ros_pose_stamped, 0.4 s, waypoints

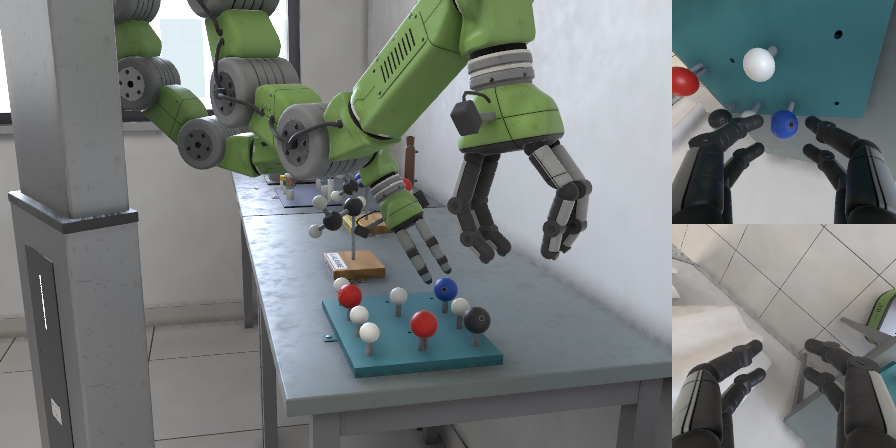R 64 -728 266, -1 -25 -97, -20 95 -24, 46, tips 18 -31 147, 18 31 146, -18 30 146, -18 -30 146. L 371 -359 74, 16 -56 -81, 72 63 -29, 46, tips 18 31 147, 18 -31 146, -18 -31 147, -18 31 147. Base. Camera -464 -1068 444, 63 73 -26, 76 -65 0
right_pose: {position: {x: 0.0641, y: -0.7281, z: 0.2655}, orientation: {x: 0.097, y: -0.988, z: 0.123, w: 0.017}}
right_gripper: {position: 0.0462}
right_thumb: {thumb_x: 0.0184, thumb_y: -0.0312, thumb_z: 0.1468}
right_index: {index_x: 0.0184, index_y: 0.0310, index_z: 0.1463}
right_middle: {middle_x: -0.0184, middle_y: 0.0302, middle_z: 0.1461}
right_ring: {ring_x: -0.0184, ring_y: -0.0302, ring_z: 0.1461}
left_pose: {position: {x: 0.3711, y: -0.3585, z: 0.0741}, orientation: {x: 0.356, y: 0.882, z: -0.243, w: 0.189}}
left_gripper: {position: 0.0457}
left_thumb: {thumb_x: 0.0183, thumb_y: 0.0309, thumb_z: 0.1466}
left_index: {index_x: 0.0184, index_y: -0.0308, index_z: 0.1463}
left_middle: {middle_x: -0.0184, middle_y: -0.0311, middle_z: 0.1468}
left_ring: {ring_x: -0.0184, ring_y: 0.0311, ring_z: 0.1465}
base: {forward: 0.0000, left: 0.0000, turn_left: 0.000}

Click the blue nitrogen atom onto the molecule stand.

right_pose: {position: {x: 0.0641, y: -0.7285, z: 0.2653}, orientation: {x: 0.097, y: -0.988, z: 0.122, w: 0.016}}
right_thumb: {thumb_x: 0.0184, thumb_y: -0.0314, thumb_z: 0.1468}
right_index: {index_x: 0.0184, index_y: 0.0318, index_z: 0.1467}
right_middle: {middle_x: -0.0184, middle_y: 0.0309, middle_z: 0.1457}
right_ring: {ring_x: -0.0184, ring_y: -0.0309, ring_z: 0.1457}
left_pose: {position: {x: 0.3714, y: -0.3608, z: 0.0713}, orientation: {x: 0.356, y: 0.882, z: -0.243, w: 0.190}}
left_gripper: {position: 0.0436}
left_thumb: {thumb_x: 0.0183, thumb_y: 0.0283, thumb_z: 0.1466}
left_index: {index_x: 0.0184, index_y: -0.0288, index_z: 0.1463}
left_middle: {middle_x: -0.0184, middle_y: -0.0286, middle_z: 0.1468}
left_ring: {ring_x: -0.0184, ring_y: 0.0286, ring_z: 0.1465}
base: {forward: -0.0001, left: 0.0000, turn_left: 0.000}
